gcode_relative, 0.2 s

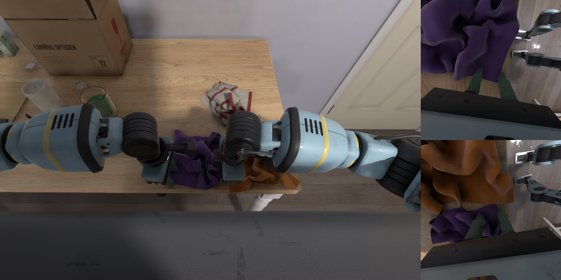R 390 -38 785, -1 13 -99, -100 -5 0, 31. L 387 111 785, -1 -14 -99, -99 14 -1, 34. Base. Head 0 58. Camera 163 0 1337, 53 0 -85, 0 -100 0

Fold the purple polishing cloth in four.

T1 G91 G1 X0.0 Y0.1 Z-1.3
T2 G91 G1 X0.6 Y-0.1 Z-2.0
